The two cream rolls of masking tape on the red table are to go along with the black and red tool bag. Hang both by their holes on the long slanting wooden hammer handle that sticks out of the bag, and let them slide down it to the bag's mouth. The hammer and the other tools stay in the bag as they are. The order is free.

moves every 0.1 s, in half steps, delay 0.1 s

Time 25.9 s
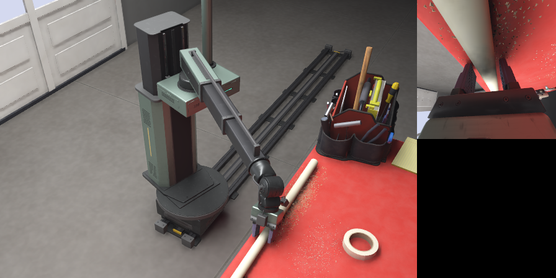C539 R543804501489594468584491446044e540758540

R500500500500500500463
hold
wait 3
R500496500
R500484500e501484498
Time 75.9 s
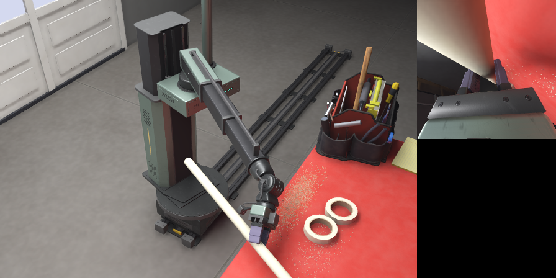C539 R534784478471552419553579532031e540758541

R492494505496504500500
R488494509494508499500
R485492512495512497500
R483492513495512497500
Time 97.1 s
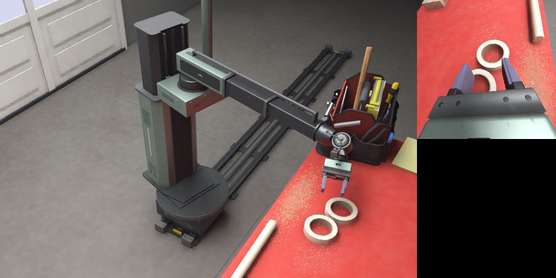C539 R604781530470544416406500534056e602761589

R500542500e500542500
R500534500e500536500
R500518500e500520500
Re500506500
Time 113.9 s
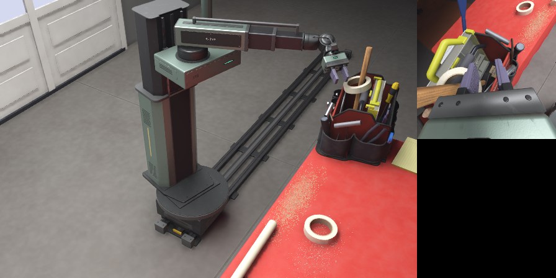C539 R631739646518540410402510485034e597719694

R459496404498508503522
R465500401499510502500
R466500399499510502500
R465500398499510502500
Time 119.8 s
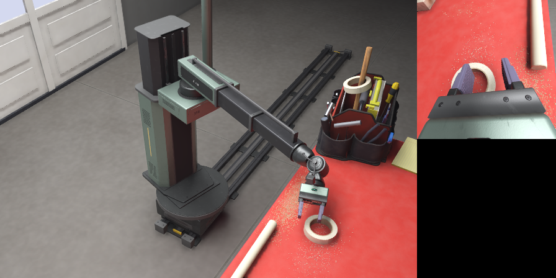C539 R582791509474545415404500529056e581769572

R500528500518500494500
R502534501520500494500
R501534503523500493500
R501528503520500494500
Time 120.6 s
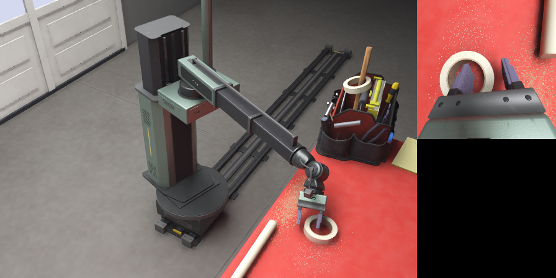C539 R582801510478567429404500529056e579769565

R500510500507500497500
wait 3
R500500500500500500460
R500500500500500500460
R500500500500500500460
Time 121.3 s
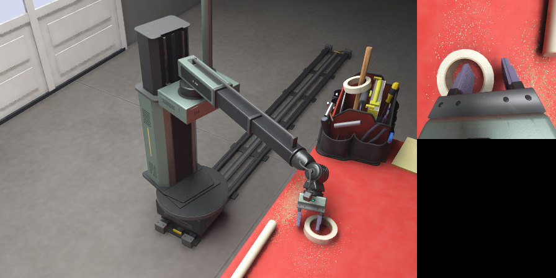C539 R582803510479570431404500529056e579769564

hold
R500500500500500500460
R500500500500500500470
hold
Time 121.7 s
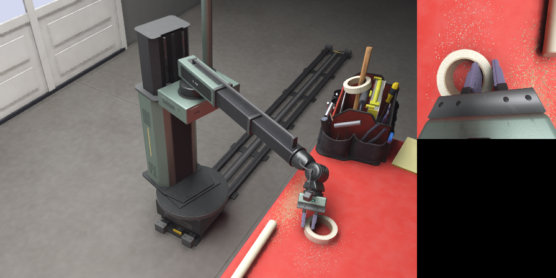C539 R582803510479570431404500529022e579769564

hold
hold
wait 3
R500498500
R500490500e500490500
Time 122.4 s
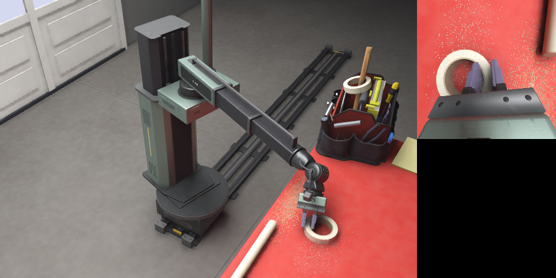C539 R582802510479570431404500529021e579768564

R500480500e500480500
R500468500e500468500
R500458500e502460501
R499448502e502456504
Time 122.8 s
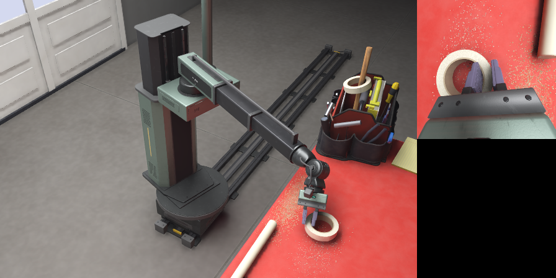C539 R582796510479570431404500529021e579762564

R499442502e503456507
R500444500e502456504
R500448500e502458501
R500448500e502458501
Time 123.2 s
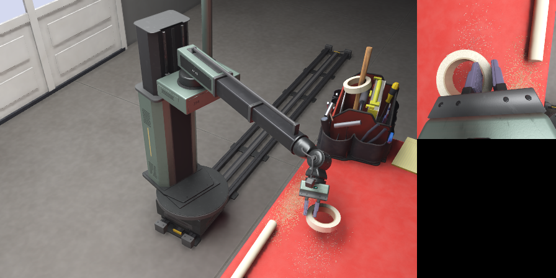C539 R582785510479568430404500529021e579752565

R500448500e502458501
R500450500e503458499
R500450500e501456498
R500448500e502456501
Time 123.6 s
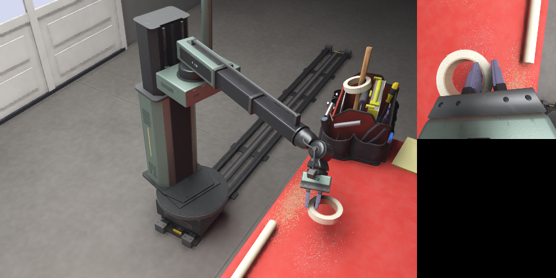C539 R582777510479569430404500529021e579744565

R500448500e502456501
R500448500e502458501
R500448500e502458501
R500448500e500456500
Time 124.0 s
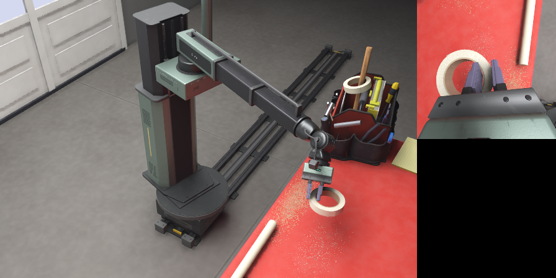C539 R582765510479568430404500529021e579732565

R500450500e500458500
R500450500e500458500
R500452500e501458498
R500458500e499458497
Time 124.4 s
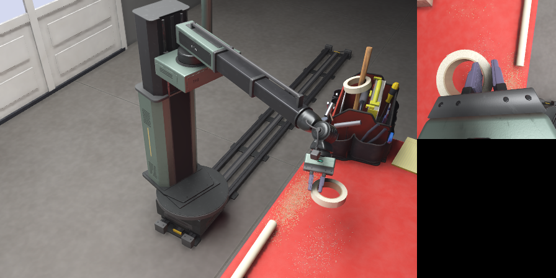C539 R582757510479569430404500529021e579724565

R500468500e500464496
R500482500e499480497
hold
hold
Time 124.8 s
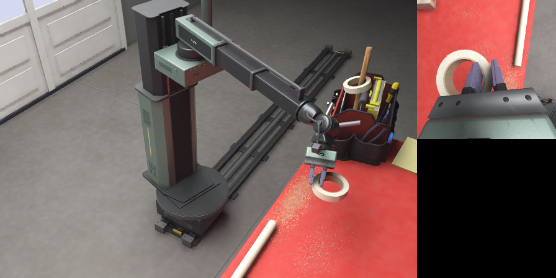C539 R582751510479570432404500529021e579717565

R501496510497500501500
R504490524492498502500
R508482547487496502500
R513476567482494503500
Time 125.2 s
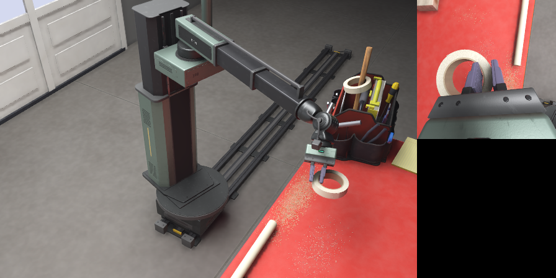C539 R583749515480566427404501527021e579717572

R515468585478494505500
R516464595475494506500
R518464600475492503500
R518464600475492503500
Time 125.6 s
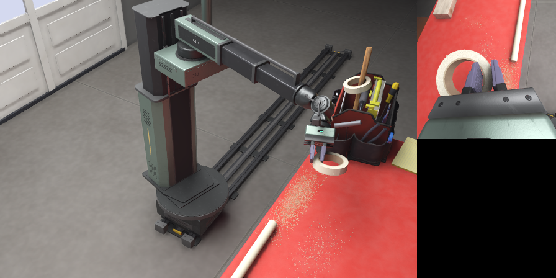C539 R586743533481553417403502523021e580717590

R518464600476492504500
R519464601477492502500
R519464601477492502500
R518464600477492502500
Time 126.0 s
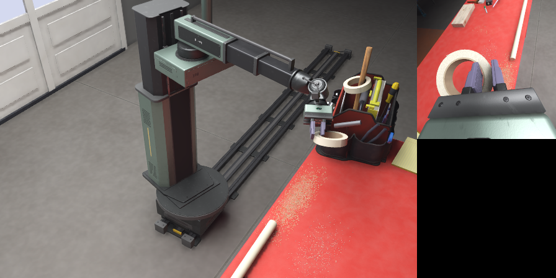C539 R591734558487535407401503515021e580717621

R518466600478492501500
R519468601481494500500
R518470603481494500500
R518470603481492500500
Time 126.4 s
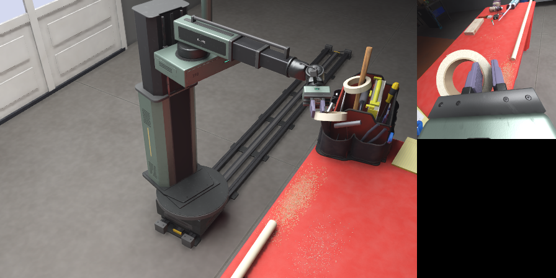C539 R595727581492520402401505509021e579717644

R518472603483492501500
R521474603484492499500
R520474604484492499500
R520476604486492500500
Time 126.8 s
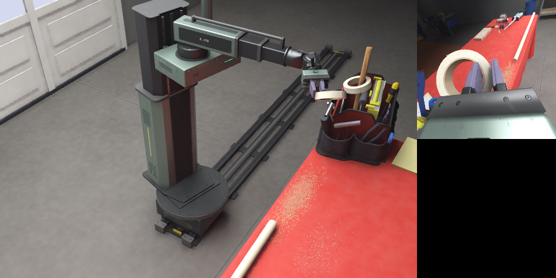C539 R598722602497510400400505503021e578717661

R520478604487492499500
R520480604488492497500
R519480606489494498500
R521482607488494500500
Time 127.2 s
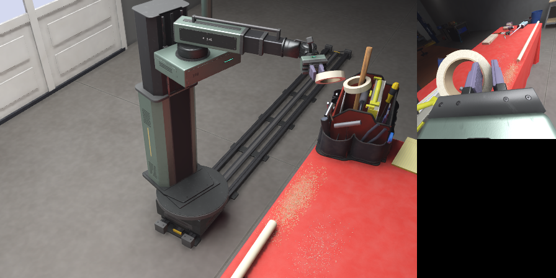C539 R602717625504500400400506496021e578717681

R522484605491492499500
R520486604491492499500
R520486604492492497500
R522490605494492499500
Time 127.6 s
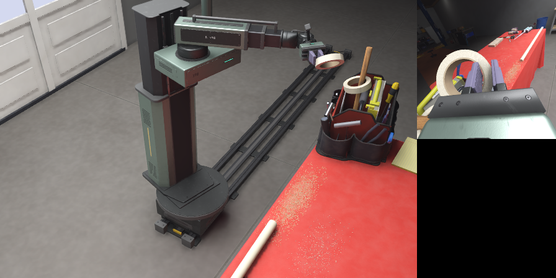C539 R607713652510492401401507489021e578717705

R519492594496494500500
R517494579496494500500
R513496555
R508498533500498500500
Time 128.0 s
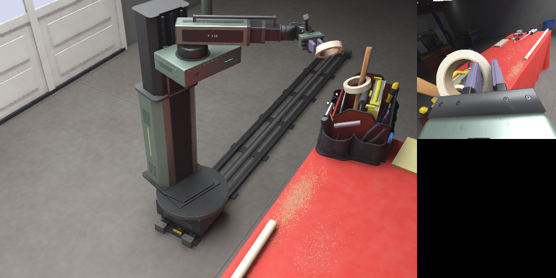C539 R611711670515489402401507484021e578717719

R503500514
hold
R501500498500500500500
hold
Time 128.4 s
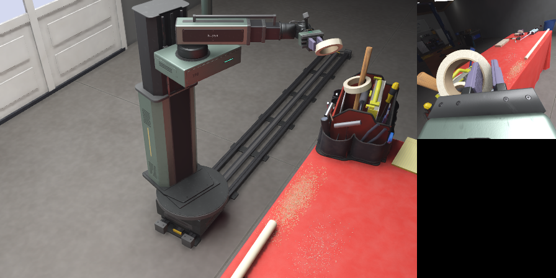C539 R611711672515489402402507484021e579717720

hold
hold
R510498504
R522496509498500499500
R540494515496500500500
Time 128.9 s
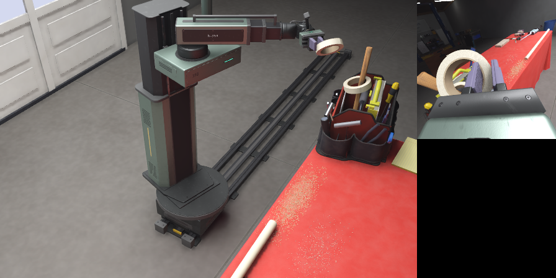C539 R612711672515488402402507484021e579717720

R556492520496500500500
R570488524494500499500
R578486522491500499500
R584488512493500500500
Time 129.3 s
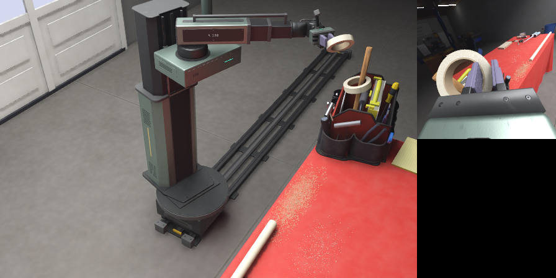C539 R628709677515483403402507484021e596717725

R584492501496500500500
R579502483502500497500
R571514466508498495500
R552524457517498496500
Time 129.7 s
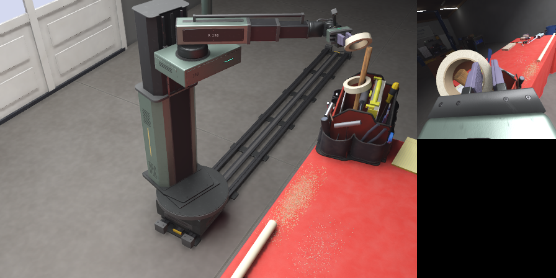C539 R645709674514484402402509484021e613717722

R532532456521498497500
R516532467520496498500
R505528477516496501500
R501524484513498501500
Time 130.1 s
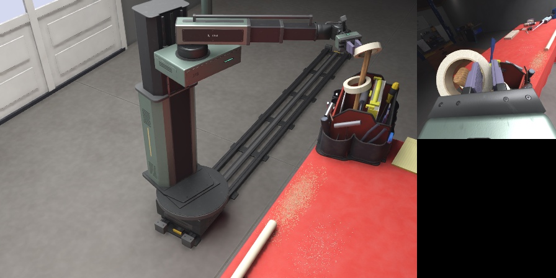C539 R650715666516498401402512484021e617717716

R500524486512498500500
R498524487512498500500
R496522488513500501500
R496518491513500501500
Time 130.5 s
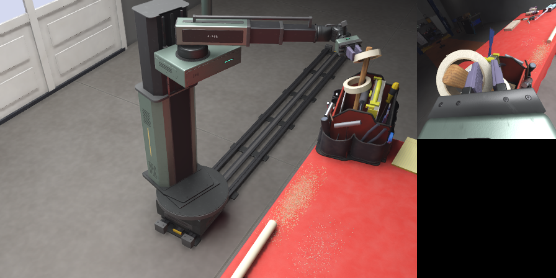C539 R650720663517507402402513484021e617717713

R497514493509498501500
R498508496504498500500
hold
hold
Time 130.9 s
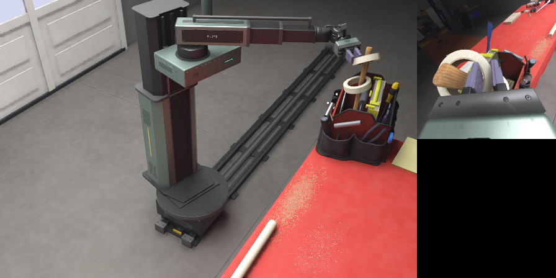C539 R649723662518511402402513483021e616717712

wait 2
R498504499503500502500
R496510495505500503500
R495516490510500504500
R492522483512500507500
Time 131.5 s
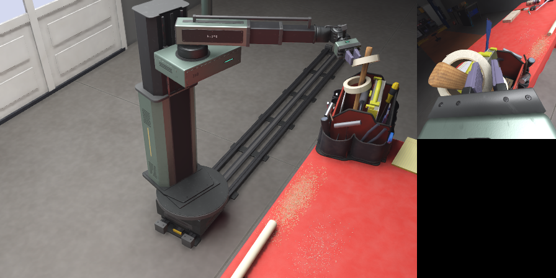C539 R649725661518515403402511484021e615717711

R492522479511498512500
R493518477510498514500
R495520481510500514500
R500524486513500513500
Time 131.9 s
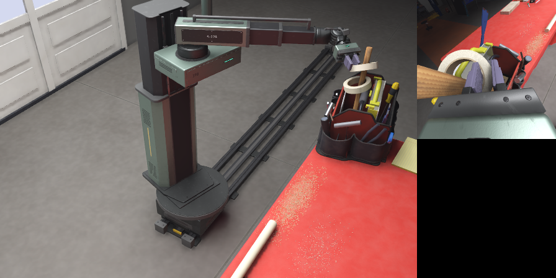C539 R647729657517525405401503484021e614717706

R498526487514500508500
R497526489516500505500
R496526491515500498500
R497524493516500493500
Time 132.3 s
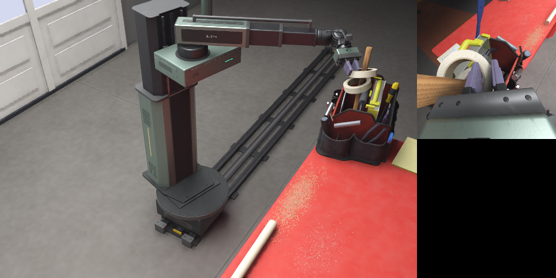C539 R647735654516537408401501483021e615717703

R498520496515500488500
R497516498514500485500
R498516499513500487500
R499518497515500488500
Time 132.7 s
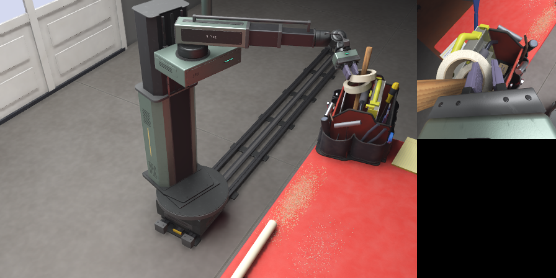C539 R647738654520544412402511484021e613717701

R499518497515498488500
R500514500512498489500
R499510502508500491500
R499506502506500494500
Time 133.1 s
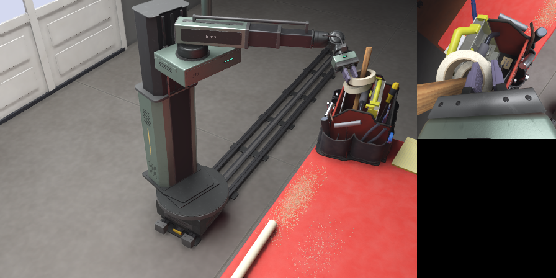C539 R647741654525551417403521484021e610717699

R497504501
R497502501500500500513
R500500500500500500500
hold
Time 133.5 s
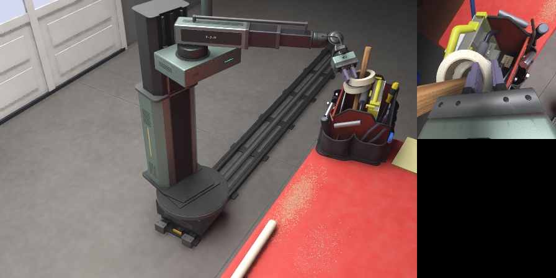C539 R646742654525552418404522484021e610717698

hold
hold
hold
hold
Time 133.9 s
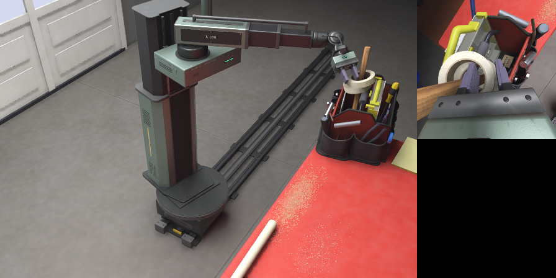C539 R647742654525552418404522484034e610717698

hold
hold
R498496499497500498500
R496490500492502497500
R494480499487504499500
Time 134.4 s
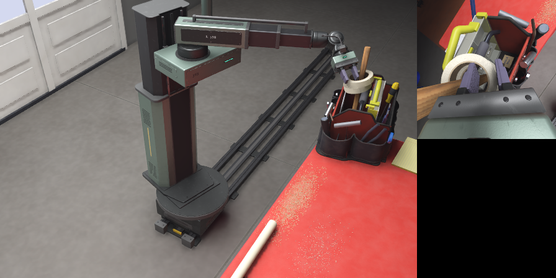C539 R646742654526551418404523484034e609717699

R489472498479504499500
R473464490474504500500
R453460480471506505500
R434466462476508511500
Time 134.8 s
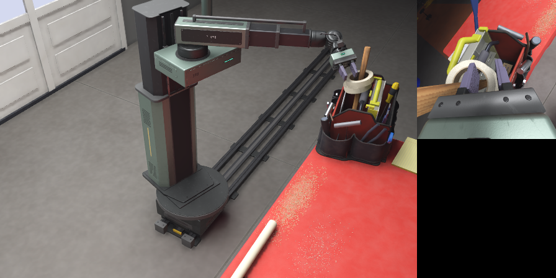C539 R643736653523539411404521484034e607717701

R429474444482508514540
R438486426490512513540
R451494413496516510540
R458498408499518506540
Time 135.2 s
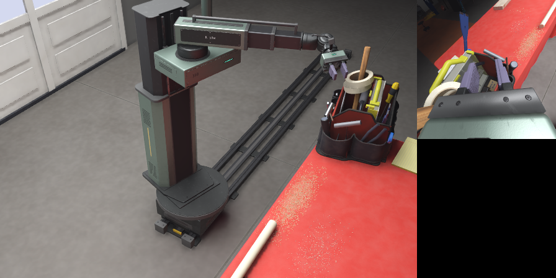C539 R628731639512528405401509490036e597717690

R458500408500518504540
R458500408501518506536
R459500406501518506500
R461498407501518506500
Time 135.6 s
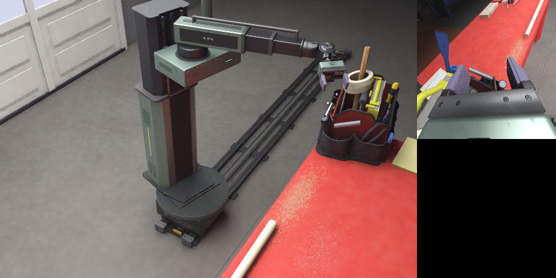C539 R619731618499528404400505503083e596717672

R461498412501518506500
R466500422500516504500
R472502435500512504500
R482500456501508503500
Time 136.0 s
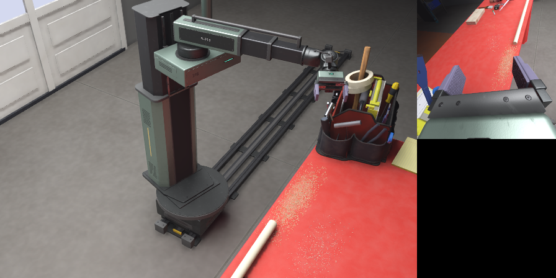C539 R611730602487528405401502514094e596717660

R488498474499506502500
R495498490
R499500497500500500500
hold
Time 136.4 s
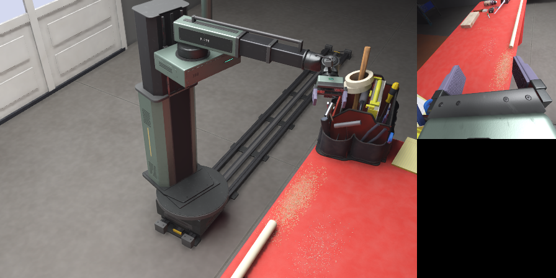C539 R608730595482528406402500519094e596717654

hold
hold
hold
hold
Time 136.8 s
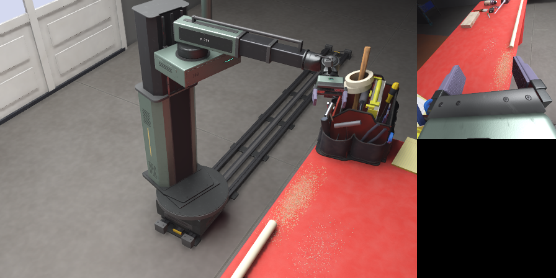C539 R608730595482528406402500518094e596717654

hold
hold
hold
hold
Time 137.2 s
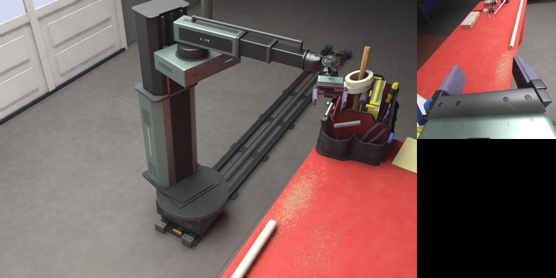C539 R608730595482528406402500518094e596717654

done
